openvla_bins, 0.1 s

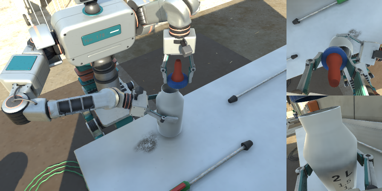R 122 55 870, 96 17 20, 3 69 -72, 109. L 126 -65 764, 8 72 69, -99 1 11, 75. Camera 1598, -8 -72 -69

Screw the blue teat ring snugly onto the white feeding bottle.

128 127 129 128 127 127 182 125 130 127 127 122 122 116
